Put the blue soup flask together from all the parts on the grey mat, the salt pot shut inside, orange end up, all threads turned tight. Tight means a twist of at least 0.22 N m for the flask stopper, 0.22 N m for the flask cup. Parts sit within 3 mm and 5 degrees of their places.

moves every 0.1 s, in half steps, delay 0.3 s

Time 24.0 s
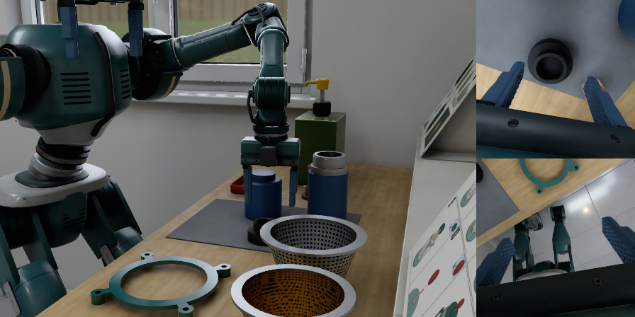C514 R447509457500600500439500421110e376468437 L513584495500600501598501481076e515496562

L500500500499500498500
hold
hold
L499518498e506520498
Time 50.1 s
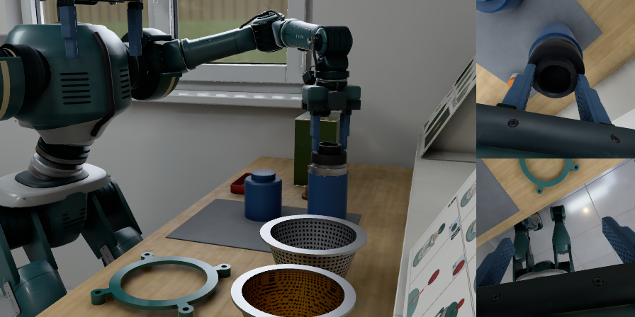C514 R447508457500600500439500421110e376468438 L545560513500600500599500514049e520500584

L496530505502602506500e503514500
L496530505502604506500
L496530505504604505500
L496530505504604505500
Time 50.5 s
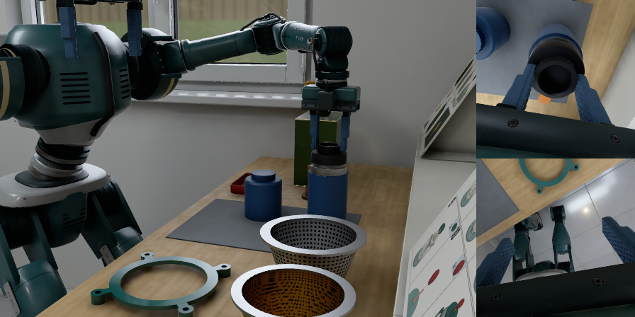C514 R447509457500600500439500421110e376469437 L545560513500600501587500450049e520502584

L496530505504596505500
L496530505504576505500
L496530505504552505500
L496530505504534505500
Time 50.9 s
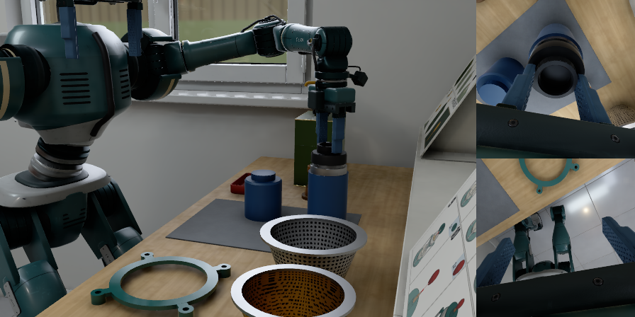C514 R447509457500600500439500421110e376469437 L545560513500600501527500404049e521503584

L496530505504524505500
L496530505504520505500
L496530505504518505500
L496530505504518505500
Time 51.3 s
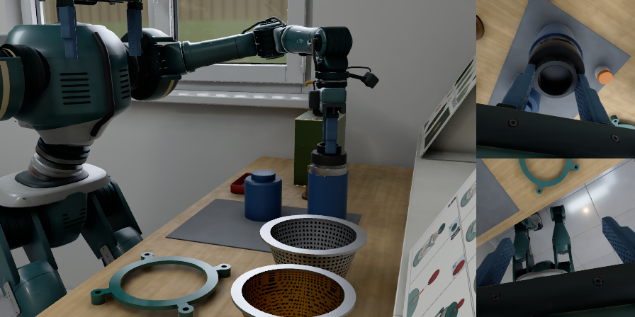C514 R447508457500600500439500421110e376469437 L545560513500600500491500400049e521504584

L496530505502518503500e502504499
L496530505504520502500
L496530505504520502500
L503502500498494501500
